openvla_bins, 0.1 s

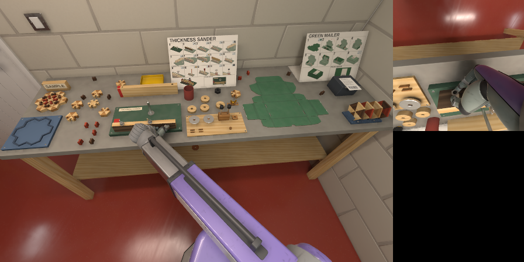R -155 -14 936, 51 -49 70, -41 58 70, 0, tips 16 34 121, 16 61 122, 7 33 70, -8 29 64, -17 31 56. Base. Camera 780, 0 -60 -80

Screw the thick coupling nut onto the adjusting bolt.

128 128 128 126 114 139 0 128 128 128 128 128 128 128 128 128 128 128 128 128 128 128 128 128 128
